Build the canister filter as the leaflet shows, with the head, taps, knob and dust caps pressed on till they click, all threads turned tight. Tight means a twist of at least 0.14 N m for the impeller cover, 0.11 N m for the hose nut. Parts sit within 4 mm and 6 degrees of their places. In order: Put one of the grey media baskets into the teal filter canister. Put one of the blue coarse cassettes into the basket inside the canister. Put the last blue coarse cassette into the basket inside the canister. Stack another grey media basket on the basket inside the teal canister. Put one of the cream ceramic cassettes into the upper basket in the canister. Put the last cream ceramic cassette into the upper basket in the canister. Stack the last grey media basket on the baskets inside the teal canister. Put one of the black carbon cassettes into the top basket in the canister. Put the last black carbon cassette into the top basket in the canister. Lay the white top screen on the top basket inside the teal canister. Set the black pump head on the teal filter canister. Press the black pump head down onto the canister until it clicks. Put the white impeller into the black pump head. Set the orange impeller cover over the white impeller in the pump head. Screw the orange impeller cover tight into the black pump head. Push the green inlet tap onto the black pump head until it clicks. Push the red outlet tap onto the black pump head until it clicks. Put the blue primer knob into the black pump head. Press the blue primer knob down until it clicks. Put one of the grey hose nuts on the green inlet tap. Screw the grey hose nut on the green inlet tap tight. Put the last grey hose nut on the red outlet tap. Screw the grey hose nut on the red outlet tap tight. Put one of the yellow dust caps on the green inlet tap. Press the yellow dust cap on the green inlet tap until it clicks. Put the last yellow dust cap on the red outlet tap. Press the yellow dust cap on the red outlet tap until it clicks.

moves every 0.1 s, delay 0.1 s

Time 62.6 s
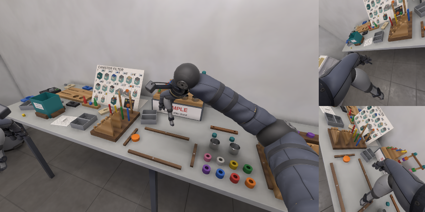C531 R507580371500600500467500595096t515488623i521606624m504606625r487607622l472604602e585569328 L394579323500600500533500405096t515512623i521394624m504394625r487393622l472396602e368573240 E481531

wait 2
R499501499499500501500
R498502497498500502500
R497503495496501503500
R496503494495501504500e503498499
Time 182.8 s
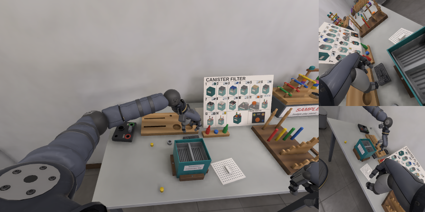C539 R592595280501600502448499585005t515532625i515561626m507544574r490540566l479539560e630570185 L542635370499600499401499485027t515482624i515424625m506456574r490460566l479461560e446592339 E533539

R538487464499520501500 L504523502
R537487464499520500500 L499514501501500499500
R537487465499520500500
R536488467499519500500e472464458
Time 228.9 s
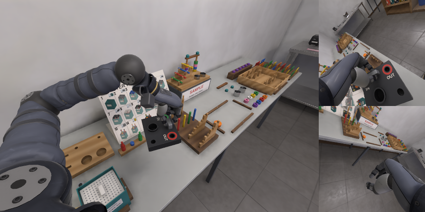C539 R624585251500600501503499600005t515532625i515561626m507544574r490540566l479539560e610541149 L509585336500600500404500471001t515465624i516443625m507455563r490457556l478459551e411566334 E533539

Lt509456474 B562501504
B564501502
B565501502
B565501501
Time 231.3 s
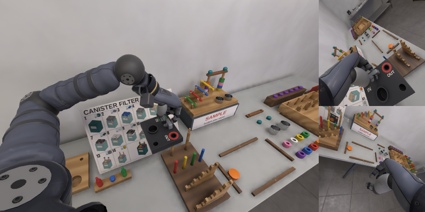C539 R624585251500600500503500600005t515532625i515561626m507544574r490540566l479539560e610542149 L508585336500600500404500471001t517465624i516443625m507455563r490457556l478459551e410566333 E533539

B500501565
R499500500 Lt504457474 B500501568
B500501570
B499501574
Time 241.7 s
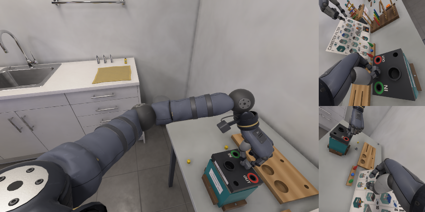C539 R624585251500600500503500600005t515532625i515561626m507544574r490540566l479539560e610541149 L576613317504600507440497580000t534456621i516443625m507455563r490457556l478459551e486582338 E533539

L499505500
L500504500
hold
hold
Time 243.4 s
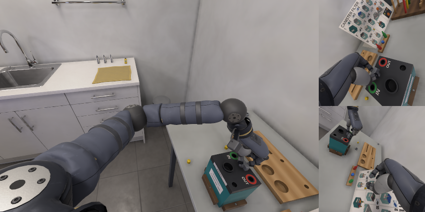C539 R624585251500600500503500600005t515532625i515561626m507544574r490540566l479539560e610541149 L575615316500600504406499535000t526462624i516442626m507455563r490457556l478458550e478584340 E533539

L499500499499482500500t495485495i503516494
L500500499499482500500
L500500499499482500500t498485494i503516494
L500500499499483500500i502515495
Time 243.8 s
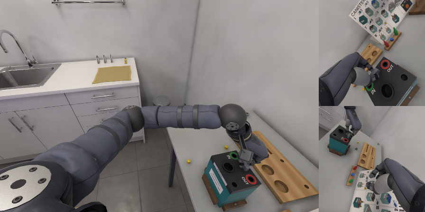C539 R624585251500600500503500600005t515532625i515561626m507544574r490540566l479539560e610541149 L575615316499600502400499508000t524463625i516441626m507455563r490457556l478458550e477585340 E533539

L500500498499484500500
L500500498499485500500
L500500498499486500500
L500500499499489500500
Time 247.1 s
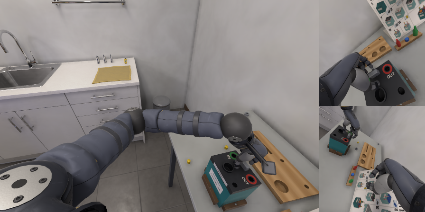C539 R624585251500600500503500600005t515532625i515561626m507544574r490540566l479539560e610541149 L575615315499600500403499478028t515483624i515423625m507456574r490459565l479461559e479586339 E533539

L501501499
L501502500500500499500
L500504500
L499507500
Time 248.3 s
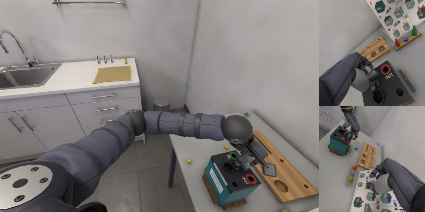C539 R624585251500600501503499600005t515532625i515561626m507544574r490540566l479539560e611541150 L576616315499600500403499478027t514482624i515423625m507456574r490460566l479461559e480587339 E533539

L500493501
L499490500t503501501
Lt500500499
Lt499500499
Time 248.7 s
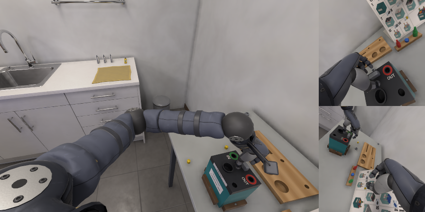C539 R624584251500600500503500600005t515532625i515561626m507544574r490540566l479539560e610541149 L575613315500600500403500478028t517483625i515423625m507456574r490460566l479461559e479586339 E533539

Lt498500499
hold
hold
E498500
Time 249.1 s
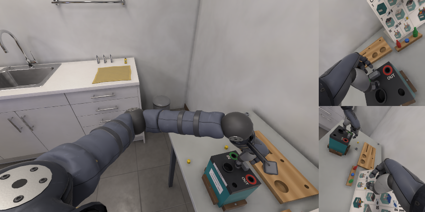C539 R624585251500600500503500600005t515532625i515561626m507544574r490540566l479539560e610541149 L575613315500600500403500477028t515483624i515423625m507456574r490460566l479461559e479586339 E533539

E484500
E459500
E427500
E396500
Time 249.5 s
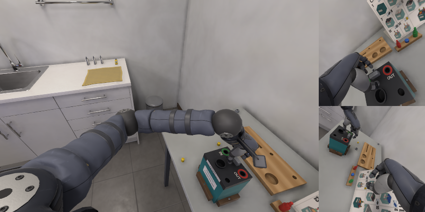C539 R620584269500600500488500599005t515532625i515561626m507544574r490540566l479539560e621541166 L562613325500600500407500464028t515483624i515423625m507456574r490460566l479461559e463586335 E525539

E371501
E353501
E345501
E346501
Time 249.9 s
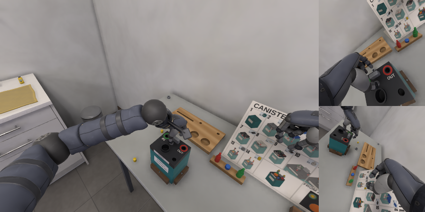C539 R577584329500600500434500575005t515532625i515561626m507544574r490540566l479539560e636541245 L498613343500600500444500417028t515483624i515423625m507456574r490460566l479461559e411586296 E490539

E357501
E377501
E404500
E438500
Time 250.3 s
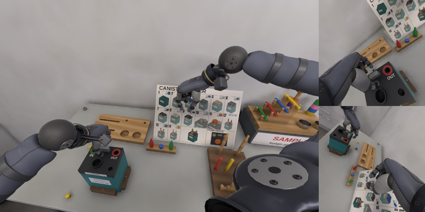C539 R512584355500600500404500528005t515532625i515561626m507544574r490540566l479539560e607541316 L438613324500600500497500400028t515483624i515423625m507456574r490460566l479461559e390586237 E458539

hold
hold
hold
hold
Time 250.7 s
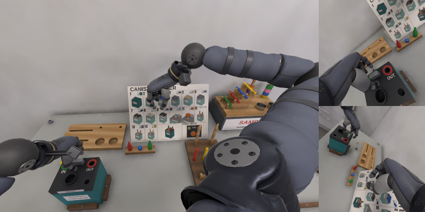C539 R498584356500600500401500517005t515532625i515561626m507544574r490540566l479539560e597541327 L428613317500600500508500400028t515483624i515423625m507456574r490460566l479461559e390586225 E451539

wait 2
R502500501 L500498500
R511502504500503500500t500494500i500506500 L500487500
R522504509499506500500 L499476497
R534506513499508500500 L494471484
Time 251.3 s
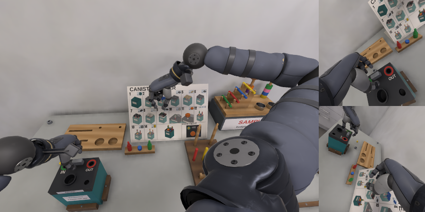C539 R503585358500600500402500521011t515528625i516565626m507544575r490540566l479539560e600538323 L428608316500600500508500400028t515483624i515423625m507456574r490460566l479461559e390584226 E451539

R541508516499510500500 L487471470500499500500
R543508517499511500500 L481477460e483487467
R543508517499511500500 L477483454499499500500
R543509518499511500500 L476486452499498500500
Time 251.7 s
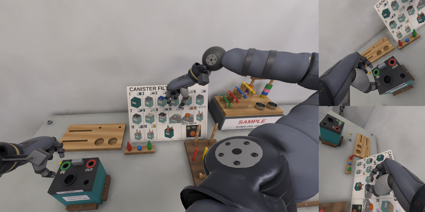C539 R522589365499600498407500537014t515527625i516567626m507544575r490540566l479539560e606534310 L421598301500600500510500400028t515483624i515423625m507456574r490460566l479461559e383579212 E451539

R543509518500510500500 L477487453
R544509519500510500500 L477487453499499500500
R544509518499511500500 L477486452500498500500
R544509518499511500500 L477486452
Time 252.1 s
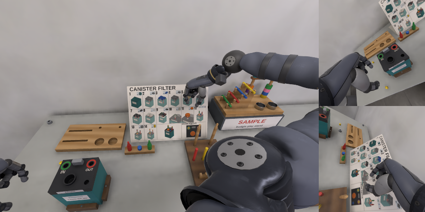C539 R541593374498600497414500551014t515527625i516567626m507544575r490540566l479539560e609534301 L410591280499600501512501401028t515483624i515423625m507456574r490460566l479461559e379575189 E451539

R544509518499511500500 L477487453499499499500
R543509518499511500500 L478488457499498499500
R543509519499511500500 L481489462
R543510520500511500500 L485491469
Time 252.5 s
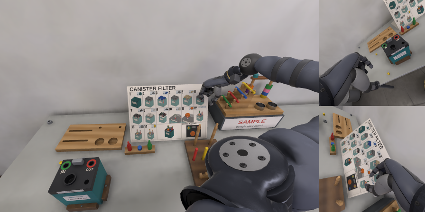C539 R560597382496600496424500565014t515527625i516567626m507544575r490540566l479539560e611536298 L401586261500600501515501401028t515483624i515423625m507456574r490460566l479461559e383570166 E451539

R542511522500511500500 L489493477
R538513526500512500500 L494497488499499500500
R532516531501512499500 L498499497
R521519536502511497500
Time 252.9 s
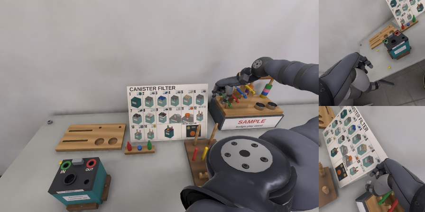C539 R576603393495600497436499577014t515527625i516567626m507544575r490540566l479539560e611540302 L398584254500600500515500401028t515483624i515423625m507456574r490460566l479461559e385568159 E451539

R510522539502510496500
R501527537504507494500
R496533532506502492500
R492538526507496490500
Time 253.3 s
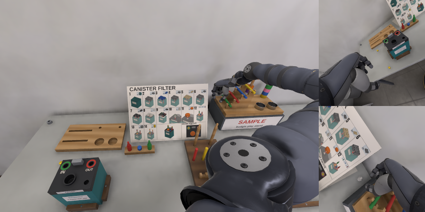C539 R579615409503600502444500583014t515527625i516567626m507544575r490540566l479539560e606543315 L398584254500600500515500401028t515483624i515423625m507456574r490460566l479461559e385568158 E451539

R491540522508492490500
R491537516508491491500
R492532511507492492500
R494523507505494494500
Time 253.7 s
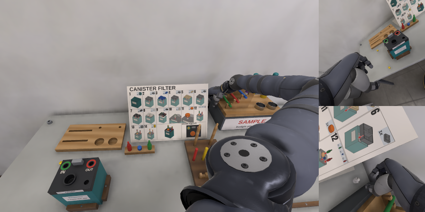C539 R576631417516598514435500576014t515527625i516567626m507544575r490540566l479539560e601549324 L398584254500600500515500401028t515483624i515423625m507456574r490460566l479461559e385568158 E451539

R496515505504495496500
R498508502
hold
hold
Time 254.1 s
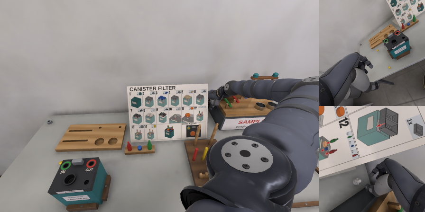C539 R575635418518597518431500573014t515527625i516567626m507544575r490540566l479539560e600551326 L398584254500600500515500401028t515483624i515423625m507456574r490460566l479461559e385568159 E451539

hold
R500507500t500499500
R500514500
R500519500
R500520500
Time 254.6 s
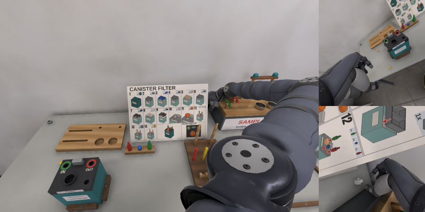C539 R575639418518597518432500573015t515526625i516567626m507544575r490540566l479539560e599553328 L398584254500600500515500401028t515483624i515423625m507456574r490460566l479461559e385568159 E451539

R500519500
R500516500500500499500
R500512500
R500509500
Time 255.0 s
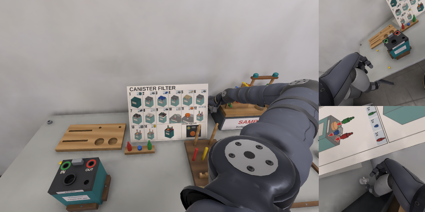C539 R575647419519597518431500573015t515526625i516567626m507544575r490540566l479539560e597555330 L398584254500600500515500401028t515483624i515423625m507456574r490460566l479461559e385568159 E451539

hold
R500501500
hold
hold
Rt500505500i500496500
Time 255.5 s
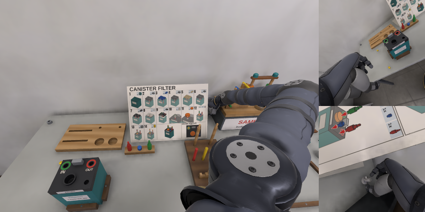C539 R575649419519597518431500573015t515526625i516567626m507544575r490540566l479539560e596556331 L398584254500600500515500401028t515483624i515423625m507456574r490460566l479461559e385568159 E451539

Rt500506500i500495500
Ri500495500
Rt500505500i500494500
Rt500505500i500494500
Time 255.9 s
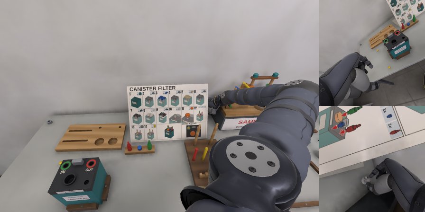C539 R575649418519597518431500573006t515532625i516561626m507544574r490540566l479539560e596556331 L398584254500600500515500401028t515483624i515423625m507456574r490460566l479461559e385568159 E451539

Rt500505500i501494500
Rt500505500i501494500
Rt500504499i501495499
Rt500508497i501492497m500500497r500500498l500501498
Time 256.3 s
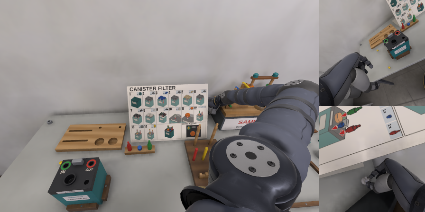C539 R575648419519597518431500573001t515535625i516558627m507544574r490540566l479539560e596556331 L398584254500600500515500401028t515483624i515423625m507456574r490460566l479461559e385568159 E451539

Rt501512495i502488494r500500497l501500497
R500499500i502488495m500500497l501501497
R500489500t501513496i502487496m500500497r500500497l501501497
R500478499m500500497r500500497
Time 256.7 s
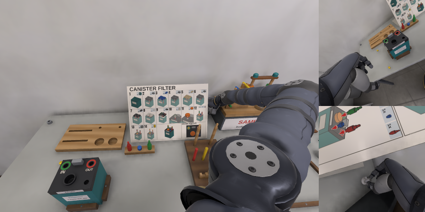C539 R575647418519597518431500573000t515535624i516557626m507544571r490540563l479540556e597555330 L398584254500600500515500401028t515483624i515423625m507456574r490460566l479461559e385568158 E451539

R502467495498500502500m500500497l500500498
R504460491496500504500m500500497r500500497l500500498
R508458484493499507500 L500500499
R510459477491499510500t502512496m500500497r500501497l500501498
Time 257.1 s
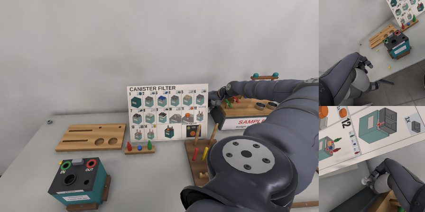C539 R577631414514598512431501572000t515535624i516557626m507544567r490540559l479540554e602550322 L398584254500600500515500401028t515483624i515423625m507456574r490460566l479461559e385568159 E451539

R509460473491498510500e514489475
R506461471492498509500m500500497l500501498
R503462470493497507500m500500497r500501499
R498463468494497505500
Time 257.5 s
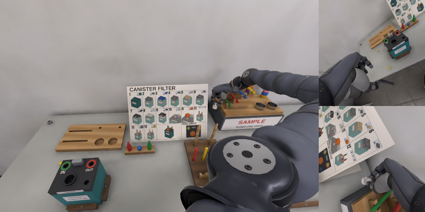C539 R579614402501600501429500570000t515535624i516557626m507544564r490541557l478541552e608545311 L398585254500600500515500401028t515483624i515423625m507456574r490460566l479461559e385568158 E451539

R489466468496495504500
R480472468497493503500m500501499r499501499
R470479469498491502500
R463486471499489501500
